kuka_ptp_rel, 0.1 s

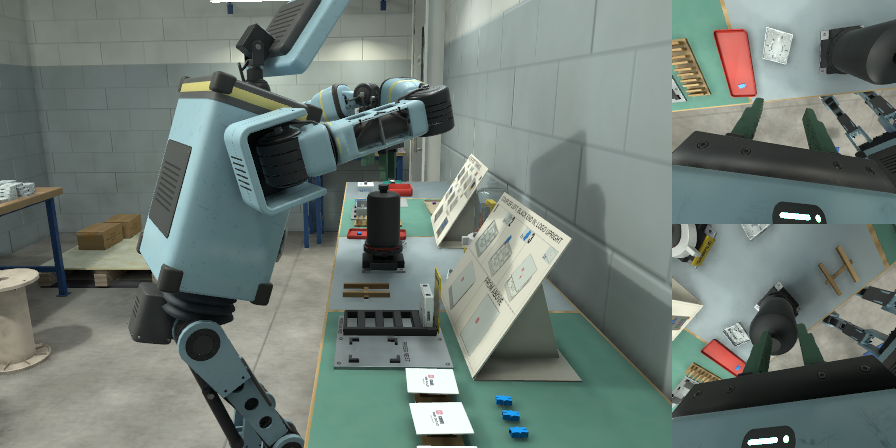R joints 124 12 -90 91 -77 95 -40, 452 -1 280, 1 -3 -100, -87 -48 1, 36. L joints 116 39 -80 92 -85 104 4, 519 214 291, 1 0 -100, -77 -64 -1, 56. Torso joints 463. Base. Camera -357 -1218 506, 45 86 -24, 88 -47 -1

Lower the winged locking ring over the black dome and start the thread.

R: PTP_REL {A1 0.19, A2 4.26, A3 -0.09, A4 4.91, A5 -0.35, A6 0.45, A7 1.05}
L: PTP_REL {A1 0.00, A2 0.08, A3 0.01, A4 0.07, A5 0.01, A6 -0.01, A7 -0.01}
